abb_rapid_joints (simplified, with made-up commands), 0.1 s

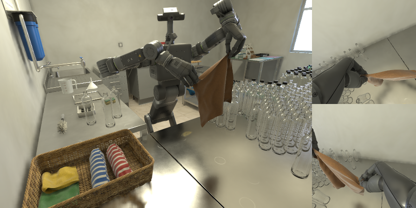R joints 86 59 -69 97 100 -54 46, 529 -185 418, -6 68 -73, 100 9 0, 0, tips 15 44 124, 22 53 126, 5 51 126, -13 47 121, -27 49 110. L joints 122 11 -94 69 93 -91 76, 531 8 507, -12 -14 -98, -94 -29 16, 0, tips 14 -45 124, 21 -52 126, 3 -47 125, -13 -47 121, -28 -49 110. Torso joints 365. Base. Camera 1111 -640 604, -84 38 -38, 43 90 -4
T_ROB_R: MoveAbsJ [86.3,59.4,-69.2,97.4,99.8,-53.8,45.7], v10, fine, tool0;
T_ROB_R: g_MoveTo 0.0;
T_ROB_R: Set_thumb [14.8,43.5,124.1];
T_ROB_R: Set_index [22.3,52.5,126.4];
T_ROB_R: Set_middle [4.7,51.0,126.4];
T_ROB_R: Set_ring [-12.5,46.7,121.2];
T_ROB_R: Set_little [-27.4,48.8,109.6];
T_ROB_L: MoveAbsJ [122.4,11.1,-94.5,68.9,93.2,-90.8,76.2], v10, fine, tool0;
T_ROB_L: g_MoveTo 0.0;
T_ROB_L: Set_thumb [13.6,-45.3,123.7];
T_ROB_L: Set_index [21.0,-52.2,126.2];
T_ROB_L: Set_middle [2.6,-47.0,125.0];
T_ROB_L: Set_ring [-12.9,-46.8,121.2];
T_ROB_L: Set_little [-27.8,-49.3,109.6];
Set_torso [364.9];
Set_base [0.0,0.0,0.0];

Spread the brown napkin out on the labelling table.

T_ROB_R: MoveAbsJ [83.6,59.6,-69.1,98.4,99.8,-49.6,47.6], v150, fine, tool0;
T_ROB_R: Set_thumb [18.8,73.5,108.7];
T_ROB_R: Set_index [18.8,31.5,117.4];
T_ROB_R: Set_middle [4.4,40.7,121.0];
T_ROB_R: Set_ring [-12.5,46.6,121.1];
T_ROB_R: Set_little [-27.5,49.6,109.6];
T_ROB_L: MoveAbsJ [123.2,9.6,-94.3,66.0,94.4,-93.8,81.2], v150, fine, tool0;
T_ROB_L: Set_thumb [18.7,-73.7,109.0];
T_ROB_L: Set_index [19.3,-31.2,116.7];
T_ROB_L: Set_middle [4.7,-39.3,120.6];
T_ROB_L: Set_ring [-12.9,-47.1,121.6];
T_ROB_L: Set_little [-27.7,-49.3,109.6];
Set_base [-0.1,0.0,0.0];
